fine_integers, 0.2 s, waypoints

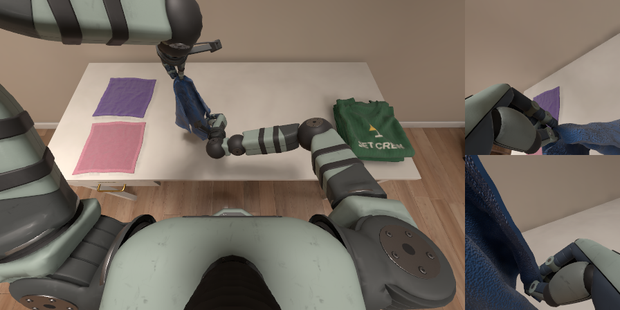R 540 95 973, 62 61 -50, 70 -72 -1, 0, tips 12 30 105, 18 41 105, 3 40 106, -11 38 102. L 531 154 1197, 8 6 -100, -84 -53 -9, 0, tips 10 -29 105, 18 -40 105, 2 -42 107, -10 -38 102. Base. Head 0 66. Camera 115 0 1546, 41 0 -91, 0 -100 0
53979,9460,97321,-22521,-9122,-12998,0,1213,2987,10507,1800,4056,10500,347,4041,10627,-1051,3800,10241,53068,15366,119727,-26748,14743,-592,0,987,-2910,10463,1798,-3982,10475,230,-4172,10702,-1033,-3826,10175,0,0,0,-14,11504

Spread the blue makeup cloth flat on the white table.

53986,9474,97314,-22521,-9124,-12998,0,1717,6557,8612,1494,2025,9424,453,2878,9950,-1051,3793,10241,53078,15358,119744,-26748,14731,-585,0,1744,-6399,8582,1490,-2033,9393,492,-2786,9916,-1032,-3818,10174,-4,-13,1,-14,11501
